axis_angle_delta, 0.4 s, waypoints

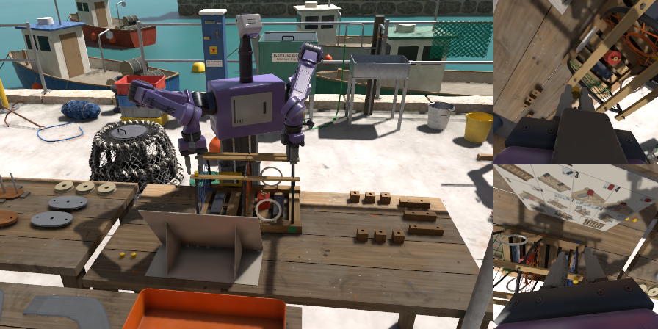R 491 -347 346, 0 0 -100, 0 -100 0, 34. L 506 38 322, 1 0 -100, -100 -10 -1, 17. Base. Camera 1779 -550 1033, -85 27 -46, 31 95 -2

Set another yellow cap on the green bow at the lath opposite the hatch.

right position: -0.3 -0.2 0.0; rotation: 0.72 -0.69 -0.05 0.2
left position: 0.0 -0.2 0.1; rotation: 0.03 -0.08 -1.00 0.5; gripper: 0.0
base: 0.2 0.0 1.5
